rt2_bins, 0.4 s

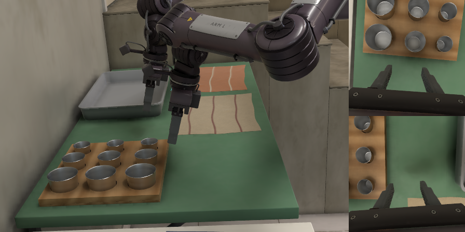R 555 -47 105, 25 3 -97, 9 -100 -1, 56. L 466 184 107, 26 1 -96, 0 -100 -1, 63. Base. Camera 368 1237 556, 8 -93 -36, -100 -6 -8

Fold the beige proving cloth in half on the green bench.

0 133 83 129 128 136 117 135 174 107 128 128 136 127 123 128 128 128
